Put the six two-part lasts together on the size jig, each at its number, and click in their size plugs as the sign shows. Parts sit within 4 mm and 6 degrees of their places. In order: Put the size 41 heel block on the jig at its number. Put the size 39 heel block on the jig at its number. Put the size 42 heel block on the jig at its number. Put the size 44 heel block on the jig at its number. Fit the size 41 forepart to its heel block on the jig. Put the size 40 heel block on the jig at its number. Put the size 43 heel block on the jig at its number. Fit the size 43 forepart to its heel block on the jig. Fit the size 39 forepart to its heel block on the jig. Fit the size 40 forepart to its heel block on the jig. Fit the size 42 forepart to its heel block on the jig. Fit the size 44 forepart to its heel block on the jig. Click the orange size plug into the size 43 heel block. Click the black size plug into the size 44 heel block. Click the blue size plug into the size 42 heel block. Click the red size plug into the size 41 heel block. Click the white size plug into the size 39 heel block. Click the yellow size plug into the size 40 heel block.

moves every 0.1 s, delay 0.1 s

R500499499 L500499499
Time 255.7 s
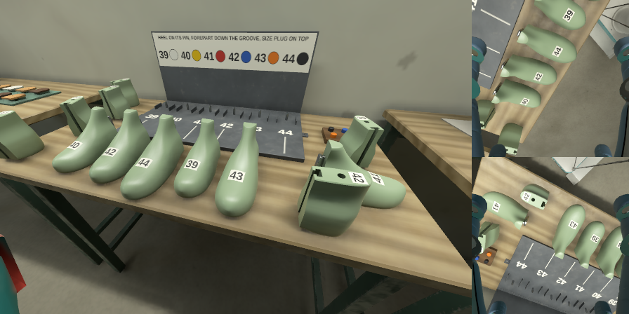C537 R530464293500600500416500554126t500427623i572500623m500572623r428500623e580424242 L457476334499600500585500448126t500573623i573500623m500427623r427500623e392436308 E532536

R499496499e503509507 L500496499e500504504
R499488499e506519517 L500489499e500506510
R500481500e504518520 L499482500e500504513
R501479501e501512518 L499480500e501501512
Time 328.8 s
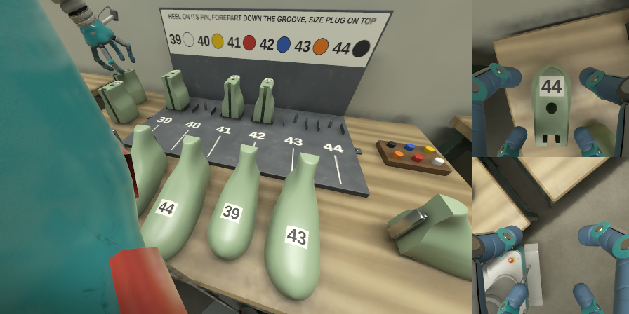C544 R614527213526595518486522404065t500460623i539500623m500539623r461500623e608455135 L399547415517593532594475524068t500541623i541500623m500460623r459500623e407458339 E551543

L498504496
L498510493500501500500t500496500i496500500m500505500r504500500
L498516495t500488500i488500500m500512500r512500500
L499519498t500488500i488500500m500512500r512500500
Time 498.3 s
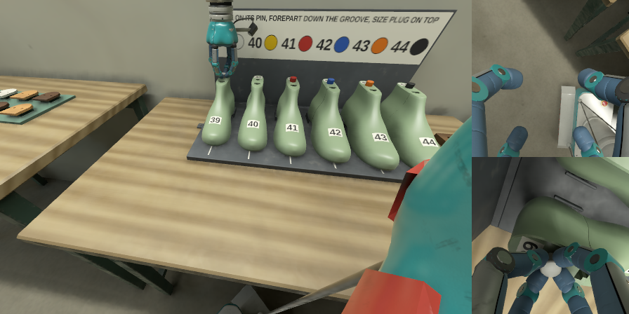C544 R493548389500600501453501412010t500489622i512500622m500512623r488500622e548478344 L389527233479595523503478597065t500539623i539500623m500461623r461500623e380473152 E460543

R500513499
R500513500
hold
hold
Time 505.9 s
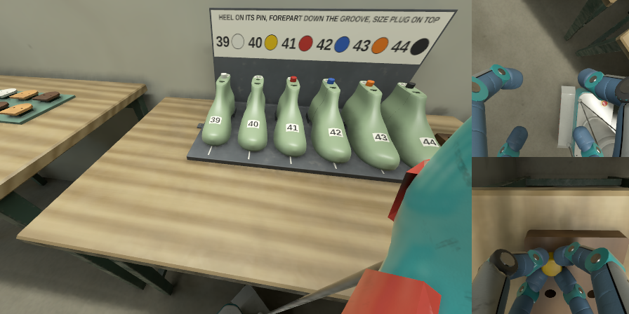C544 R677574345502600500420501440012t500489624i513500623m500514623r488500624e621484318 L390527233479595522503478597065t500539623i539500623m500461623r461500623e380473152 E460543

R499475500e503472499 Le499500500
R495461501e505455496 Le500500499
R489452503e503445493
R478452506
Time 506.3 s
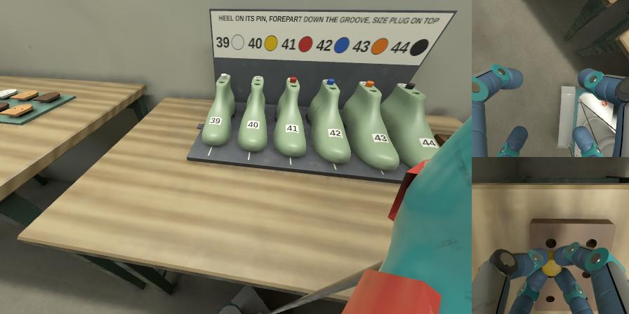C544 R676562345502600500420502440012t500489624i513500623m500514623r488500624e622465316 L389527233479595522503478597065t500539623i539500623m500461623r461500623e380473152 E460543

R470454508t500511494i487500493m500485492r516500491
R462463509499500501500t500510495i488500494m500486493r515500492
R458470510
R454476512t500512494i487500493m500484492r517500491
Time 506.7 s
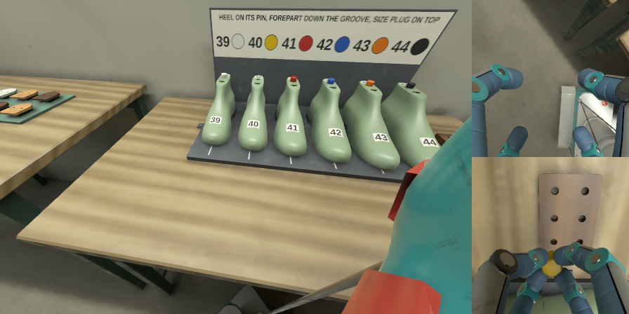C544 R659543350501600500420501440012t500489624i513500623m500514623r488500624e622444307 L390527233479595522503478597065t500539623i539500623m500461623r461500623e380473152 E460543

R451481512t500513493i485500492m500482491r518500490
R449486511t500510495i488500494m500486493r515500492
R449490511
R449492512
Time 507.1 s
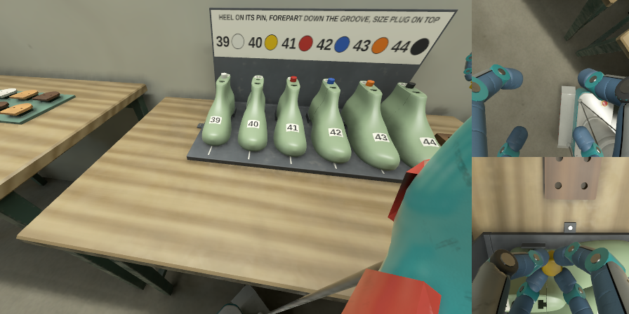C544 R639537355501600500420501440012t500489624i513500623m500514623r488500624e619436304 L390527233479595522503478597065t500539623i539500623m500461623r461500623e380473152 E460543

R449494513
R448495513
R448495512
R448495512
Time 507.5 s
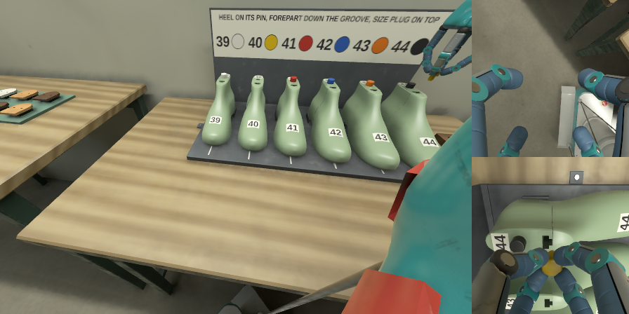C544 R613535361501600500420501440012t500489624i513500623m500514623r488500624e617435306 L390527233479595522503478597065t500539623i539500623m500461623r461500623e380473152 E460543

R449495512
R448495512
R449495512
R448495513
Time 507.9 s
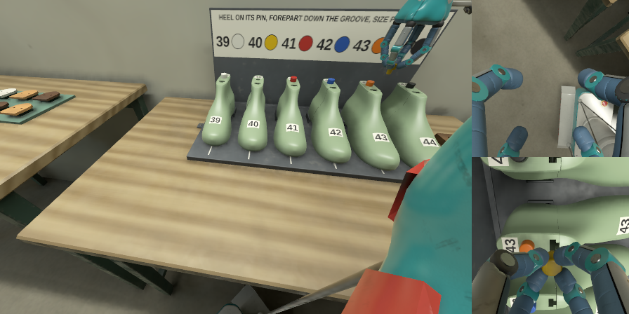C544 R590533367501600500420501440012t500489624i513500623m500514623r488500624e616441312 L390527233479595522503478597065t500539623i539500623m500461623r461500623e380473152 E460543

R448495513
R449495513
R449495513
R448495513
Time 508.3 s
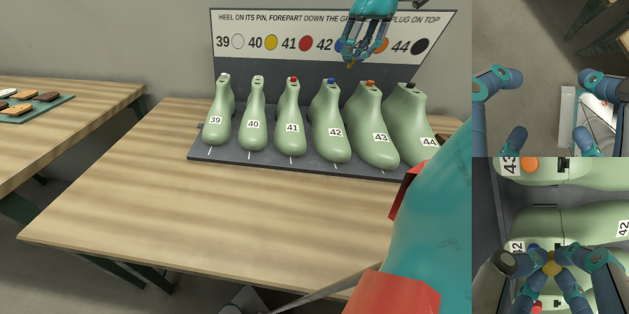C544 R570532372501600500420501441012t500489624i513500623m500514623r488500624e615458322 L390527233479595522503478597065t500539623i539500623m500461623r461500623e380473152 E460543

R447495512501500500500
R447495512
R448495513e461526527
R449497513e459519523
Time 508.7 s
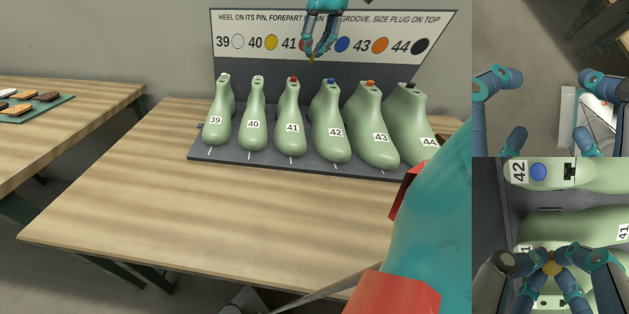C544 R547530378501600500419501441012t500489624i513500623m500514623r488500624e601474334 L390527233479595522503478597065t500539623i539500623m500461623r461500623e380473152 E460543

R449501512
R452511511
R457520510
R473524506501501501500t500511494i487500493m499485492
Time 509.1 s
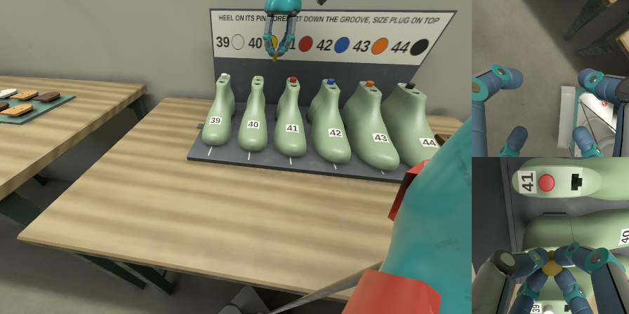C544 R525534383501600500419501441012t500489624i513500623m500514623r488500624e581483342 L390527233479595522503478597065t500539623i539500623m500461623r461500623e380473152 E460543

R488524502m499485492
R498515500t500510495i488500494m499486493
Rm499486493
Rm499486493
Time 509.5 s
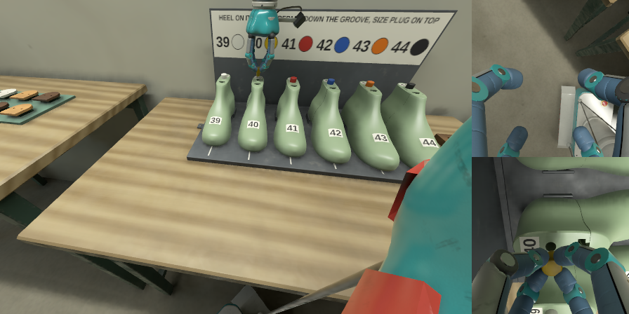C544 R519543384500600501419501441012t500489624i513500623m500514623r488500624e578487342 L390527233479595522503478597065t500539623i539500623m500461623r461500623e380473152 E460543

hold
R501499499
R501500499
R501502500500500499500
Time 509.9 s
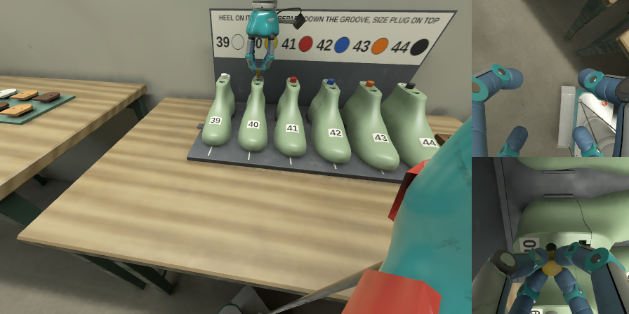C544 R519543384500600501419501441012t500489624i513500623m500514623r488500624e578487342 L390527233479595522503478597065t500539623i539500623m500461623r461500623e380473152 E460543

R501503500
R501503500
R501503500
R500502499
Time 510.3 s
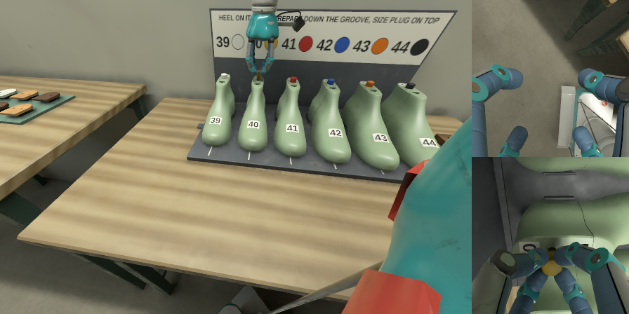C544 R520545385501600501419502442012t500489624i513500623m500514623r488500624e578488342 L390527233479595522503478597065t500539623i539500623m500461623r461500623e380473152 E460543

R500502499
R500503499
hold
hold
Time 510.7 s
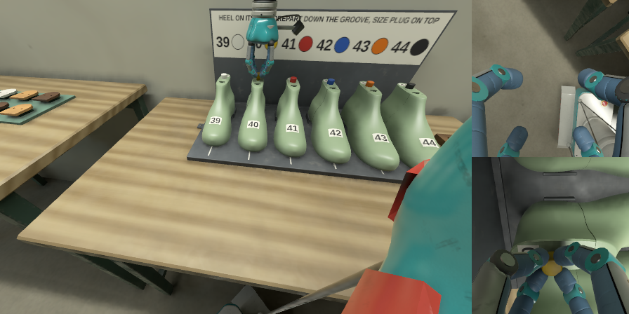C544 R520546384501600501419502441012t500489624i513500623m500514623r488500624e577488342 L390527233479595522503478597065t500539623i539500623m500461623r461500623e380473152 E460543

hold
R501500499t500515491i481500489m499479488r521500487
R500501500t500522486i473500481m499471480r530500479
R500502500t500522485i472500479m499469478r531500477
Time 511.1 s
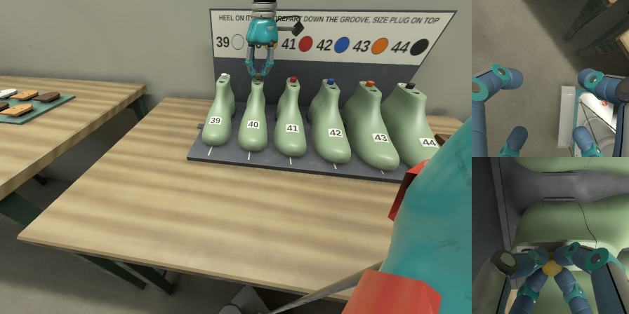C544 R520547384501600501419502441011t500489623i513500623m500514623r488500624e577489342 L390527233479595522503478597065t500539623i539500623m500461623r461500623e380473152 E460543

R500503499i472500479m499469478
R501504499m499469478
R500505499t500523484i471500478m499468476r532500475
R500507499t500525482i468500474m499465472r535500471
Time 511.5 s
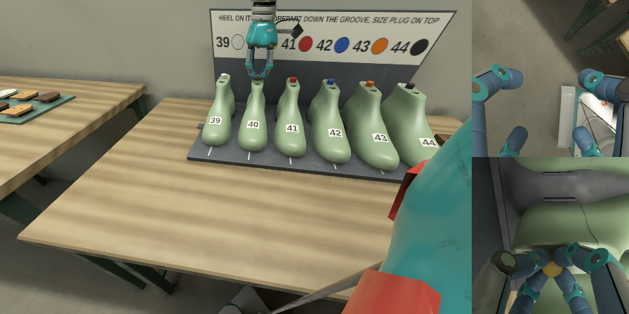C544 R520548385501600501419502441011t500490623i512500622m500514623r488500623e577489342 L390527233479595522503478597065t500539623i539500623m500461623r461500623e380473152 E460543

R500509499t500527479i465500470m499462467r538500466
R500512499t500528478i464500468m499461465r539500464
R500514499m499461465
R500514499t500528478m500461466
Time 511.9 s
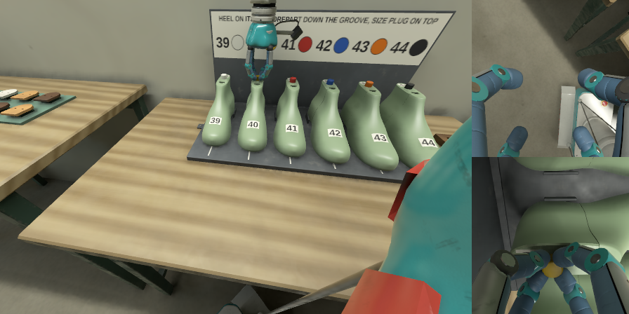C544 R519548385501600502419502442010t500491623i512500621m500514623r489500623e577490342 L389527233479595523503478597065t500539623i539500623m500461623r461500623e380473153 E460543

hold
hold
R500506499
R501500499500500500500t500522484i471500478m500468476r532500475
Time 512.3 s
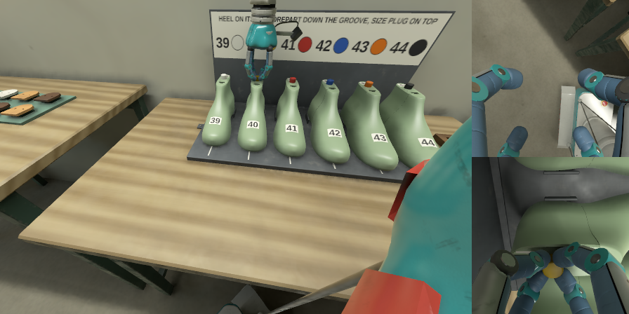C544 R519548385501600502419502442010t500491622i512500621m500514623r489500623e577489342 L390527233479595523503478597065t500539623i539500623m500461623r461500623e380473153 E460543

R501499500t500508495i489500494m500487494r513500493
Rt500499500i501500500m500501500r499500500
R500499499t500498500i502500500m500501500r498500500
Rt500497500i502500500m500503500r498500500
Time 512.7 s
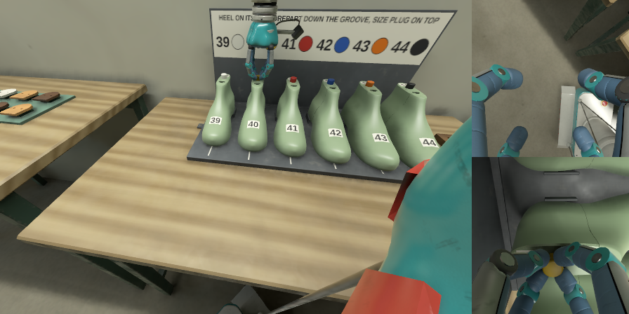C544 R520548385501600502419502442015t500488623i515500622m500516623r486500624e578489342 L390527233479595522503478597065t500539623i539500623m500461623r461500623e380473152 E460543

Rt500497499i503500499m500503499r497500499
Rt500493499i506500500m500505499r494500499
Rt500494500i507500501m500503500r495500500
Ri503500501m500501500
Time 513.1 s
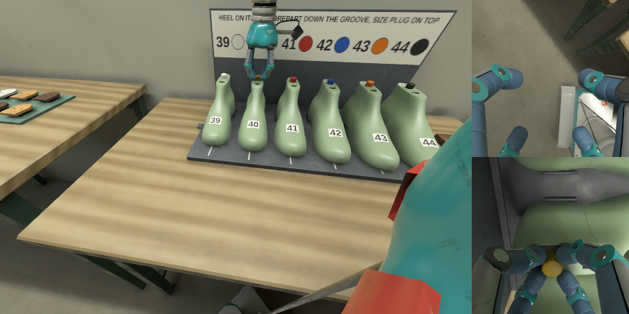C544 R519548385501600502419502442024t500482622i519500622m500520623r482500623e578489342 L390527233479595522503478597065t500539623i539500623m500461623r461500623e380473152 E460543

Rt500499501i500500501
R500497500m500499500
R500487499500499500500
R500476497500496500500
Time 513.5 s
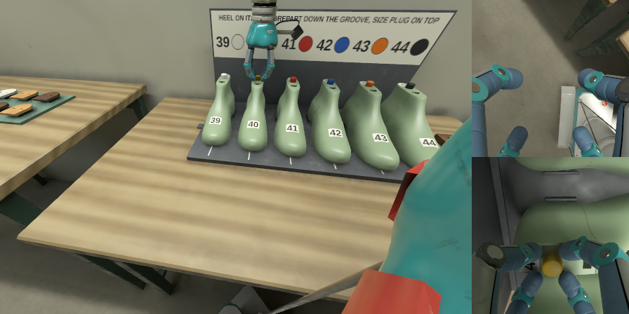C544 R519547385501600502419502441025t500481623i520500623m500519623r481500623e578488342 L390527233479595522503478597065t500539623i539500623m500461623r461500623e380473152 E460543

R500468491500488499500
R499465486500479497500t500496500i504500500m500504500r496500500
R499470483500474496500t500487500i512500500m500513500r487500500
R498478482500473496500t500480500i520500500m500520500r480500500
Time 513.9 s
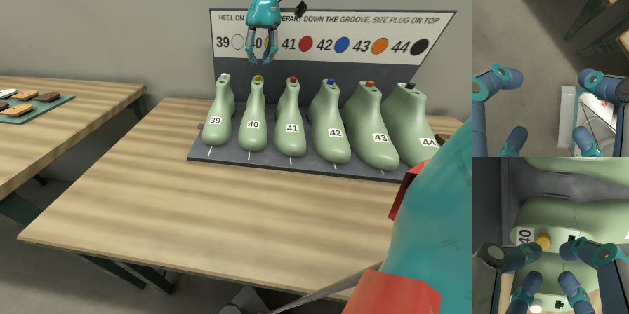C544 R519534380503600502435504424028t500479623i521500623m500521623r479500623e580482342 L390527233479595522503478597065t500539623i539500623m500461623r461500623e380473152 E460543

R498484481500473497500
R499486481501473497500m500511500
R499488481502472497500
R498490481502472496500
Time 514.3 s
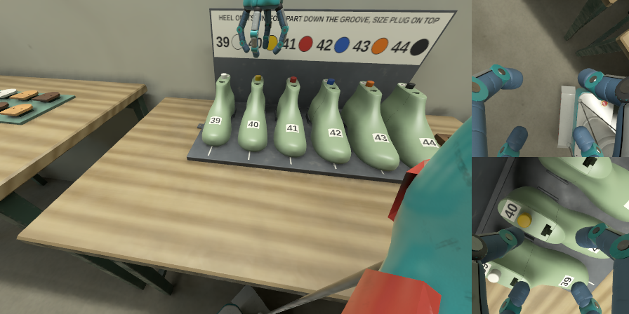C544 R518527371507600506477508403065t500461623i539500623m500539623r461500623e581478342 L390527233479595522503478597065t500539623i539500623m500461623r461500623e380473152 E460543

R498491482502473497500
R498492482502473497500
R499492481503473497500
R499493481503473498500
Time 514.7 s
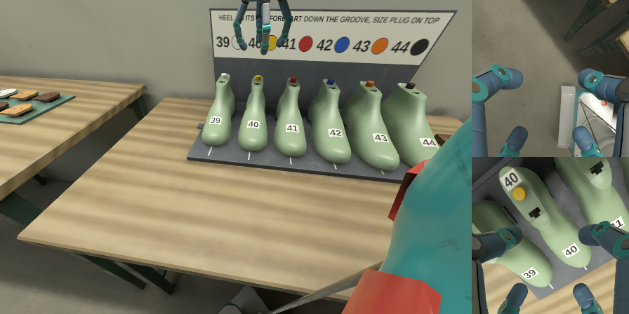C544 R517524365508599512514511402066t500460623i540500623m500539623r460500623e583476342 L390527233479595522503478597065t500539623i539500623m500461623r461500623e380473152 E460543

R499494481503473499500
R498494481503472499500
R499494482503472499500
R499494481503473499500
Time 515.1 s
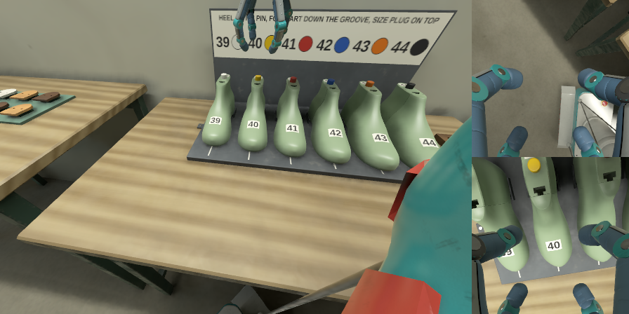C544 R516522357504598520553515417066t500460623i540500623m500539623r460500623e586474341 L390527233479595522503478597065t500539623i539500623m500461623r461500623e380473152 E460543

R499494481504473499500
R498495482504473500500
R499497481503473501500
R499499481503473501500
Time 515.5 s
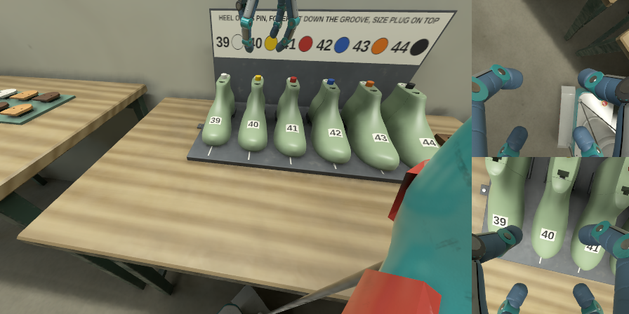C544 R515520349495597525582518446066t500460623i540500623m500539623r460500623e590472339 L390527233479595522503478597065t500539623i539500623m500461623r461500623e380473152 E460543

R499503482503473501500
R499507484503475501500
R499514488502482501500
R500518493501490501500
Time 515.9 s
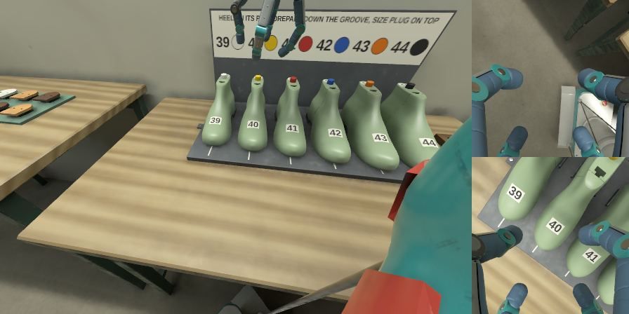C544 R514522342484595525596521483066t500460623i540500623m500539623r460500623e594473338 L390527233479595522503478597065t500539623i539500623m500461623r461500623e380473152 E460543

R500512497
R501504499
hold
hold
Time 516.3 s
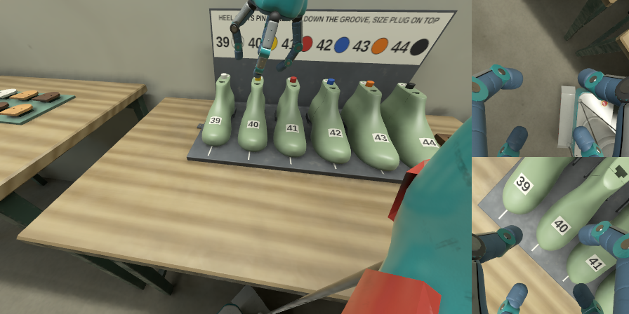C544 R514527340482595525597521488066t500460623i540500623m500539623r460500623e595474337 L390527233479595522503478597065t500539623i539500623m500461623r461500623e380473152 E460543

hold
hold
hold
hold
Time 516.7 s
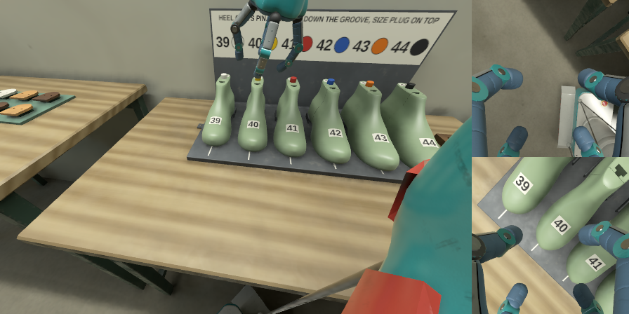C544 R514527340482595525597521488066t500460623i540500623m500539623r460500623e595474337 L390527233479595522503478597065t500539623i539500623m500461623r461500623e380473152 E460543

hold
hold
hold
hold
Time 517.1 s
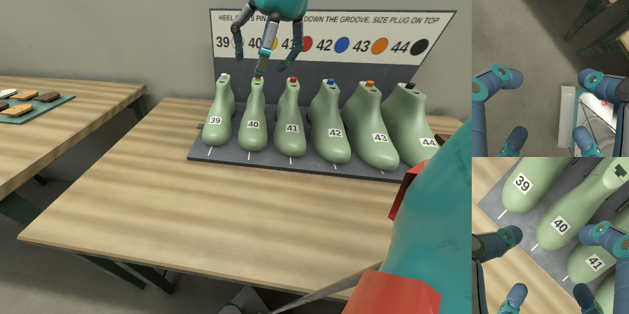C544 R514527340482595525597521488066t500460623i540500623m500539623r460500623e595474337 L390527233479595522503478597065t500539623i539500623m500461623r461500623e380473152 E460543

done
